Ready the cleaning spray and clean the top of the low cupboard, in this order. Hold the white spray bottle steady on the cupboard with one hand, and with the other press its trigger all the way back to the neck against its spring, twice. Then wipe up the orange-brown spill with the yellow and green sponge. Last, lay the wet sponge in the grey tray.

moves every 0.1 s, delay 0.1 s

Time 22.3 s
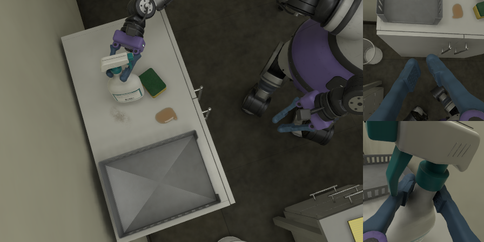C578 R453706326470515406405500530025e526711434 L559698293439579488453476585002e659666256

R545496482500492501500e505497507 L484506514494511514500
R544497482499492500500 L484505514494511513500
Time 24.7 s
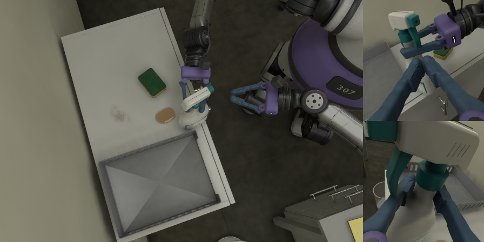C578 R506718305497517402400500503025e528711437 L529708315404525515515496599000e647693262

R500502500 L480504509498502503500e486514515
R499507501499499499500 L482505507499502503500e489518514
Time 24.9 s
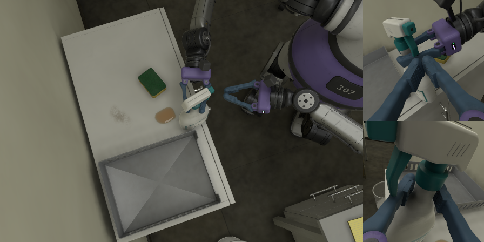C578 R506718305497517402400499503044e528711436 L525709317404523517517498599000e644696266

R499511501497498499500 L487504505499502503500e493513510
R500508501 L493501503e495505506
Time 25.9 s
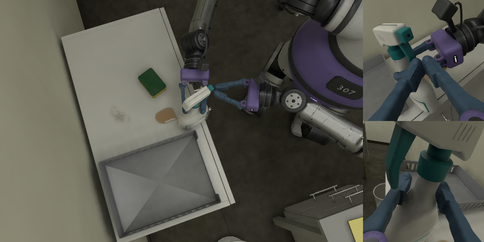C578 R506721305499514401400500501037e531718436 L520710319404520518519500598000e642699269

R500500500
hold
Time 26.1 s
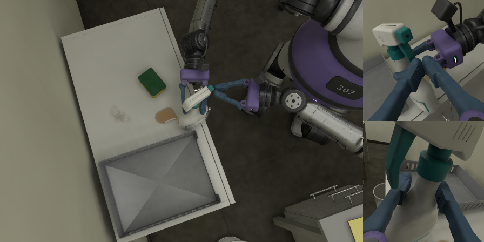C578 R506721305499514401400500501037e531718436 L520710319404520518519500598000e642699269

hold
L495500503
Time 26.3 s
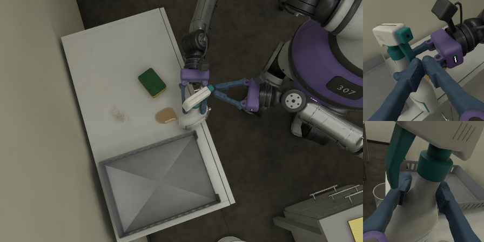C578 R506721305499514401400500501037e531718436 L520710319404520518519500598000e642699269

L490500506
L487501501
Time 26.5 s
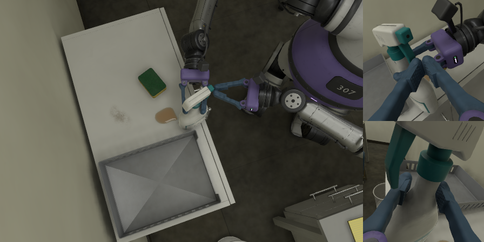C578 R506721305499514401400500501037e531718436 L518710320404520518519500598000e640699270

R501501501 L487500494e494500507
R502501501 L488500491500499500500e495501506
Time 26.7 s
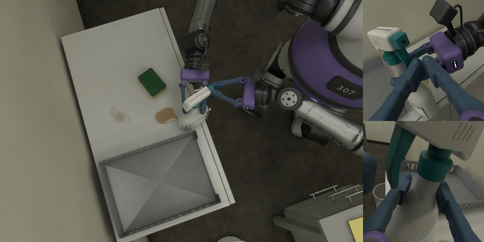C578 R506721305499514401400500501037e531718436 L516711321404520518519500598000e639698271

R504502501 L489500492e495500506
R505502501 L490499492e495498505
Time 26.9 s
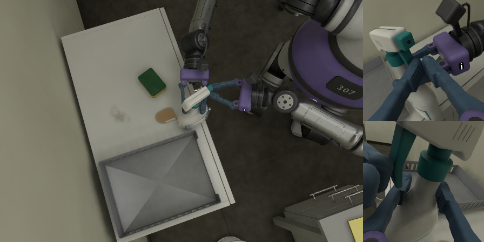C578 R505721305498514401400501502037e531718436 L514711319404521518519500598000e638699273

R506502501 L492498493e497496503
L494499494e498497502
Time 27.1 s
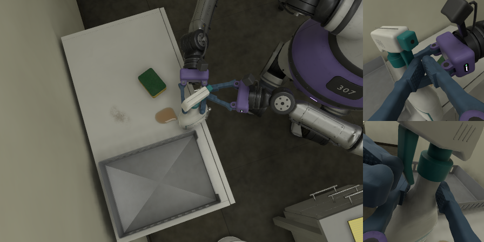C578 R505721305498514401400501502036e531718435 L512711318404520518519500598000e638699273

Le498498502
hold
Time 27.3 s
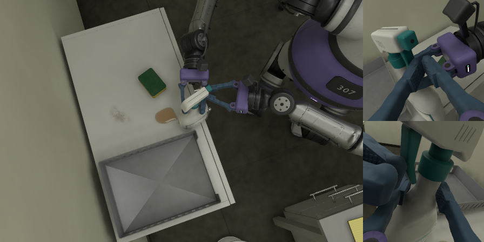C578 R505721305498514401400501502036e531718435 L512710318404520519519500598000e638699273

hold
L500500499
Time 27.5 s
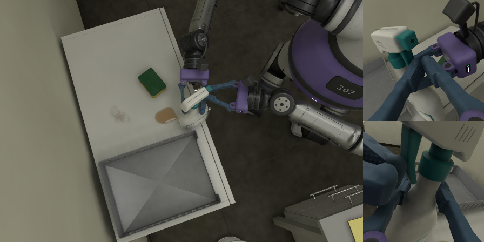C578 R505721305498514401400501502036e531718435 L512710318404520518519500598000e638699273

R504503501 L505500502
R502503501 L511500506
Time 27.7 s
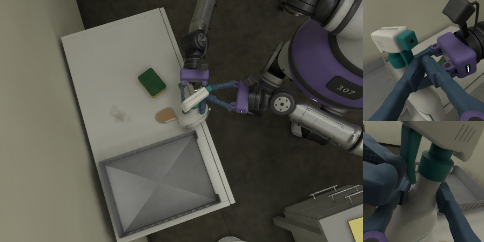C578 R505721305498513401400500502036e531719435 L513710319404520518518500598000e638700273

R501502500 L512501507
R499502500 L507501506
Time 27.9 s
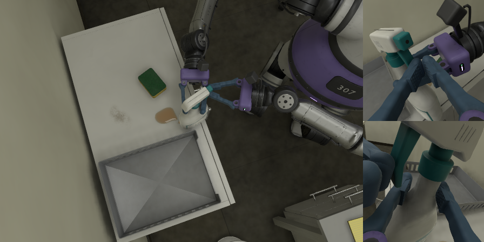C578 R506721305498513401400499501036e531719436 L516710320404520517518500598000e640702272

R499502500 L501500502
R500502500 L494501496
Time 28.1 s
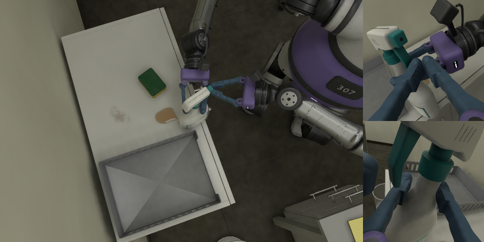C578 R506721305499514401400500501036e531719436 L517710321404520517518500598000e640702272

R501502500 L490501493
R502503501 L489500492
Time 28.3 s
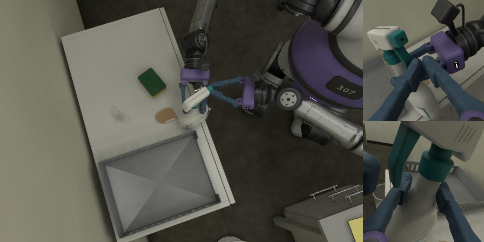C578 R506721305498514401400499501036e531719436 L515711320404520517518500598000e639701272

R503503501 L489500492
R505503501 L489499491
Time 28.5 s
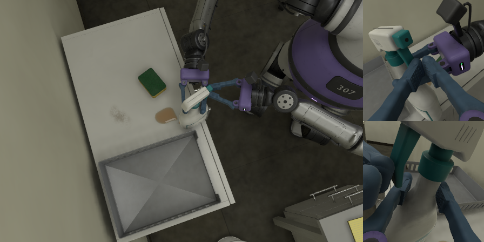C578 R505721305498513401400500502036e531719436 L514711319404521518518500598000e638700273

R506504502 L491498493
L494498494
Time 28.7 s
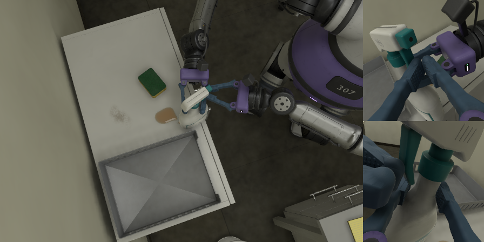C578 R505720305498514401400501502036e531718436 L512711318404521518519500598000e637699273

hold
hold
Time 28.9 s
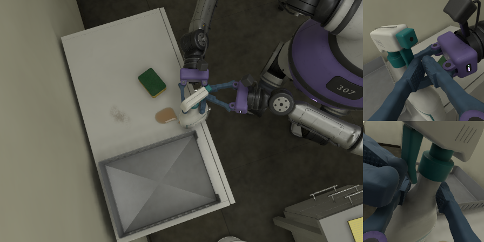C578 R505720305498513401400501502036e531719436 L512711318404520519519500598000e637699273

R504504501 L503499501
R502503501 L512499506
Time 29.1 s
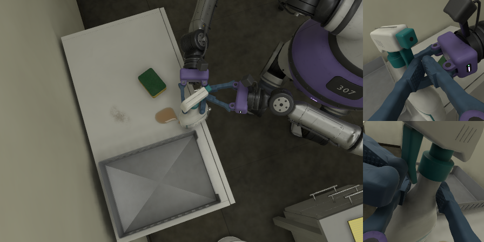C578 R505720305498513401400501502036e531718435 L512711318404520518519500598000e638699273

L519499507
R500502500500500500516 L525499505
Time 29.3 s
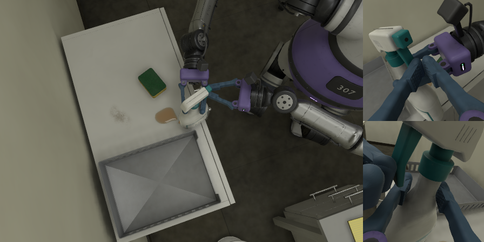C578 R506720305499513401400500501036e532719436 L516710320404520517518500598000e640701271

R500500501500498499500 L536497501
R501497502499497499500 L544496494
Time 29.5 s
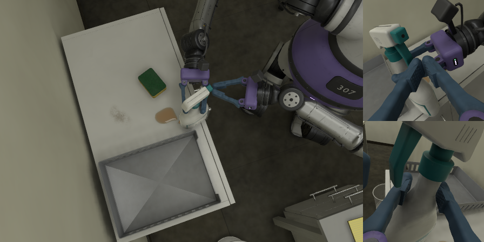C578 R506720305499513401400500501036e532720435 L522710321404520518518500598000e645703267

R502493502496495500500 L547496491
R502492502495493500500 L544496492
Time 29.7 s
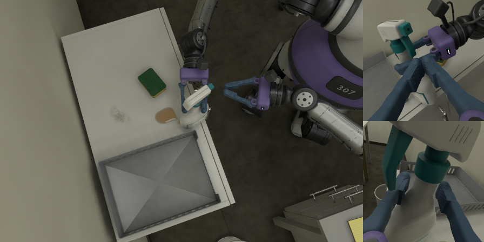C578 R506719306502512401400500498052e534724434 L532709319404520517518500598000e652705261

R501496501497495500500 L527498495
R501499500499498500500
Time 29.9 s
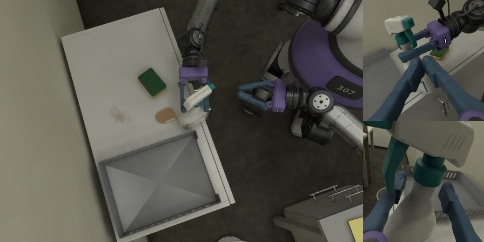C578 R506718306507508401400500493052e535727433 L541708317404520517518500598000e657705258

hold
R500500500500500500460
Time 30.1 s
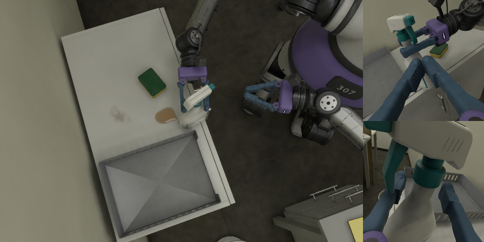C578 R506718306508508401400500492052e535728433 L542708317404520517518500598000e657705258

R500500500500500500460
R500500500500500500460 L501500500
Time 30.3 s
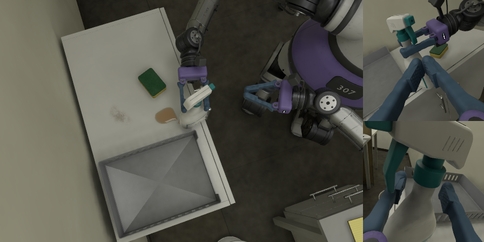C578 R506718306508508401400500492052e535728433 L542708317404520518518500598000e657705258

R499500500500500500460
R499500500500500500475
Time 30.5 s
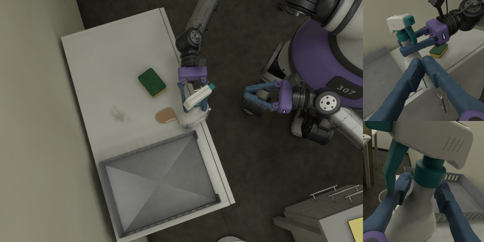C578 R507718306508508401400500492025e535728433 L542708317404520518518500598000e657705257

hold
R499498501 L503500499
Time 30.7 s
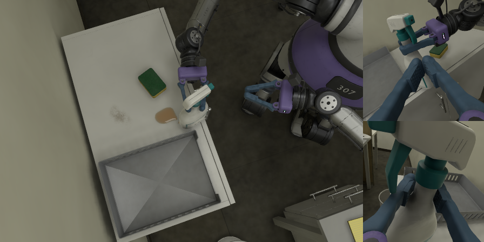C578 R506718306508508401400500492025e535728433 L542708317404520518518500598000e657705257

R497490503 L520498496
R493479506500501500500 L538496493
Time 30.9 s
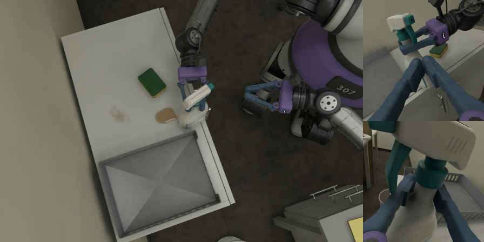C578 R506718306508508401400500492024e535727433 L543708317404521518518500598000e660705256

R480470510500503501500 L548495491
R466469513500504501500 L549495491e540510485
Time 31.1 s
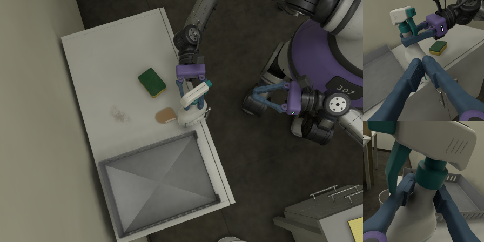C578 R504713308507508401400500493024e533725434 L553707315404520518518500598000e668706252

R456476515499506500500 L547496492e541515489
R452483516499508500500 L546497492e541509490
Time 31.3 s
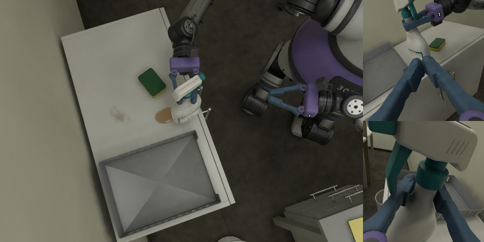C578 R495707311504508400400500496024e532723433 L564706313404520517518500598000e677709249

R451490518499510500500 L540497493e537501491
R451496519500510500500 L530497494e530505495
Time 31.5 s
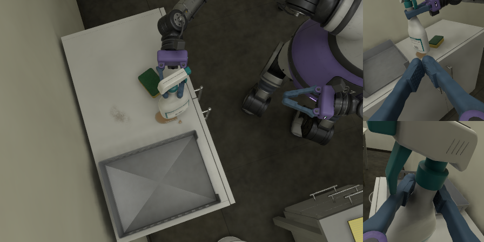C578 R484704315497508400400500503024e530722432 L574705311404520517518500598000e686710247

R450498520500510500500 L516499497e517506499
R450498520500511500500 Le505502500
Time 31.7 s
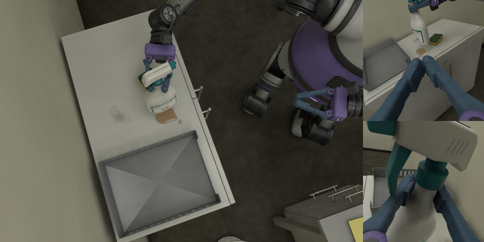C578 R476704318492508401400500508024e530722432 L578705310404520517518500598000e688710247

R450499520500511501500 L501500501
R451501520500511501500
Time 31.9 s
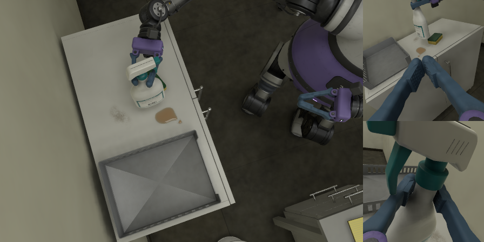C578 R462704323482508402402500518024e528721430 L579705310404521518518500598000e690711247

R451502520500511500500
R451503519500511500500e490492493
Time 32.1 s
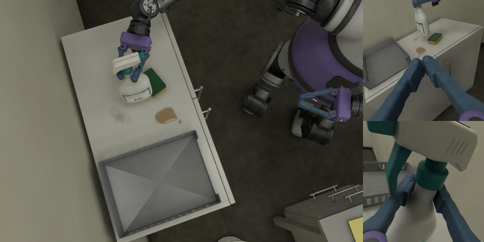C578 R451705328474508404403500526024e526721428 L580705310404521518518500598000e690711247

R451504519500511500500e489492492
R451505520500511500500e488492490
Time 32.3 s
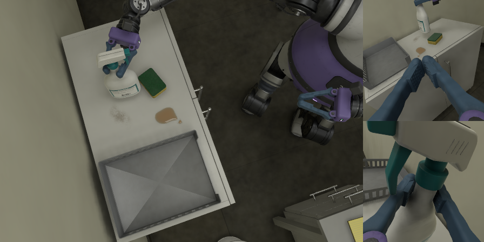C578 R440706332467508406406500533024e523719426 L579705310404521518518500598000e690711247

R451505520500512500500 L501499500
R452504520500512500500
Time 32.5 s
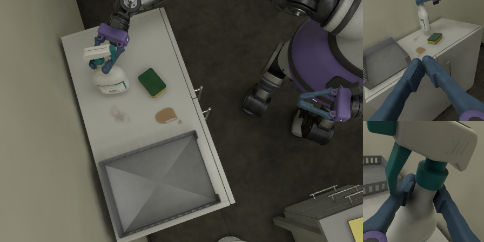C578 R429708337459508409409500541024e520718423 L579705310404521518518500598000e690711247

R453507520501511500500
R455510518501510500500
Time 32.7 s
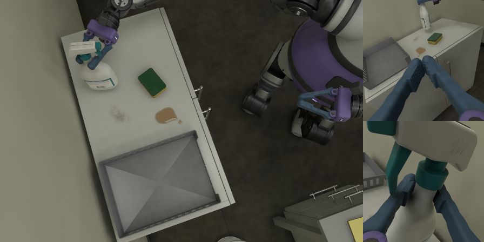C578 R418709341452507413413500549024e517716419 L580705310404521518518500598000e690711247

R465514514500508500500
R478516509500506500500
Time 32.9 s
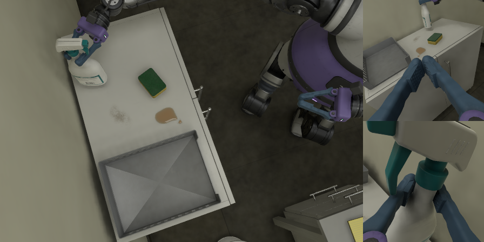C578 R408712345446508416416500554024e514715414 L579705310404521518518500598000e690711247

R490512504
R498505500500501500540
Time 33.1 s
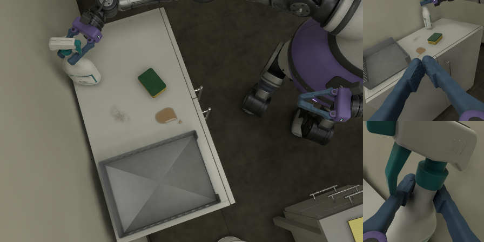C578 R404717346443508418418500557024e514716411 L579705310404521518518500598000e690711247

R501500499500500500540
R501500500500500500540
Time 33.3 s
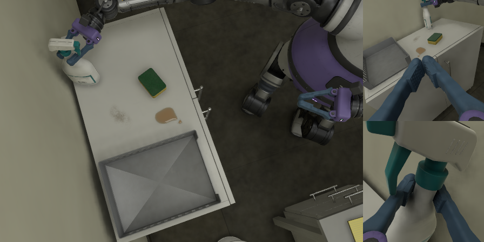C578 R404717346443507418418500558032e514716411 L580705310404521518518500598000e690711247

R500501500500500499531
hold
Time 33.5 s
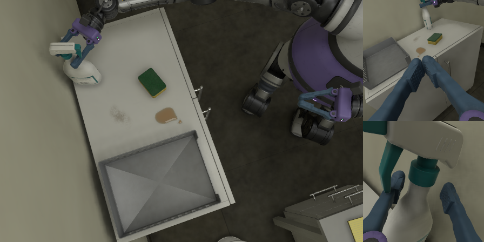C578 R404717346443507418418500558064e514716411 L580705310404520518518500598000e690711247

hold
R501501500
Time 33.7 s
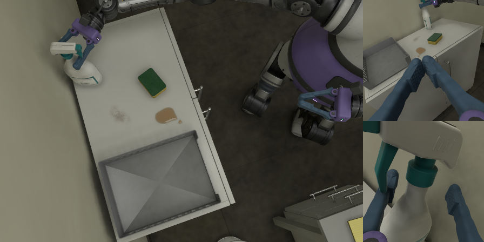C578 R404717346443507418418500558074e514716411 L580705310404520518518500598000e690711247

hold
hold
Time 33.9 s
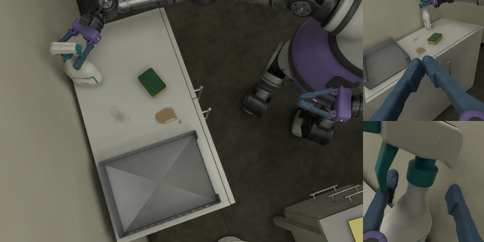C578 R404717346443507418418500558074e514716411 L580705310404520518518500598000e690711247

hold
hold
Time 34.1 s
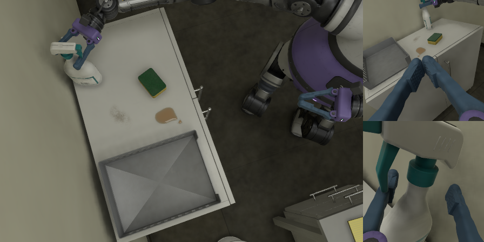C578 R404717346443508418418500558074e514716411 L580705310404520518518500598000e690711247

hold
R500501500
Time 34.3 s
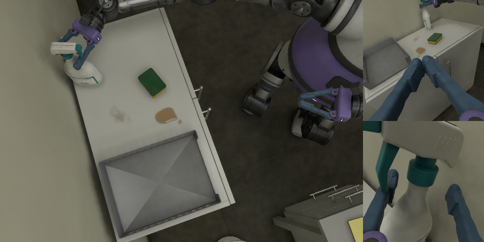C578 R404717346443508418418500558074e514716411 L580705310404520518518500598000e690711247

hold
hold
